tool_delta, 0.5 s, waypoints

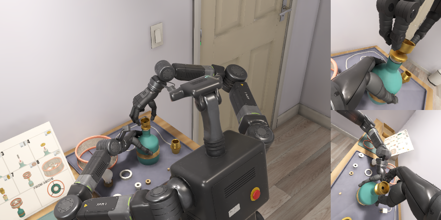R -116 943 1252, 0 100 0, -90 0 -43, 46, tips 15 16 124, 24 77 125, 7 77 125, -10 41 66, -21 39 60. L -110 1073 1253, 80 58 15, 17 2 -98, 96, tips 16 12 122, 23 -106 124, 5 -97 126, -12 -97 122, -28 -97 106. Base. Camera 1910, -2 58 81, 100 3 0

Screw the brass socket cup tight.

R500501502500500406486t500507500i500493500m499491500l500500500 L497499499500500499488t497494501i498508502m499504500r500502500l500500500 B500500500
